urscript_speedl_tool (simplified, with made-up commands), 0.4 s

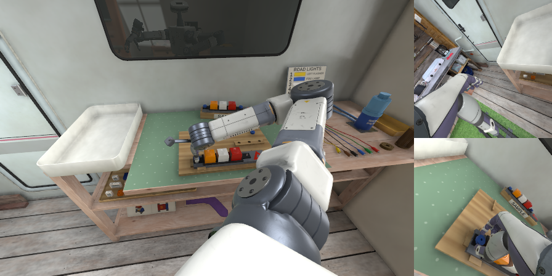R -47 496 489, 0 100 1, -13 -1 99, 14, tips 15 26 124, 16 64 125, 6 45 64, -10 42 57, -22 41 53. L -493 295 210, 0 100 0, 86 0 -52, 96, tips 15 12 123, 21 -106 124, 4 -106 125, -13 -107 122, -28 -104 102. Base. Head -59 39. Camera 553, 0 63 78, 100 0 0

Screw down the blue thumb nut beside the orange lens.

right: speedl(in_tool([0.000, 0.000, 0.000, 0.00, 0.00, 0.00]), a=5)
right: rq_move(237)
right: set_thumb([-0.039, 0.020, 0.000])
right: set_index([0.037, -0.019, 0.000])
right: set_middle([0.000, 0.000, 0.005])
right: set_ring([0.000, -0.001, 0.006])
right: set_little([0.002, -0.002, 0.005])
left: speedl(in_tool([0.000, 0.000, 0.000, 0.00, 0.00, 0.00]), a=5)
left: rq_move(0)
left: set_thumb([0.000, 0.000, 0.000])
left: set_index([0.000, 0.000, 0.000])
left: set_middle([0.000, 0.000, 0.000])
left: set_ring([0.000, 0.000, 0.000])
left: set_little([0.000, 0.000, 0.000])
set_base([0.000, 0.000, 0.000])
set_head([0.00, 0.00])
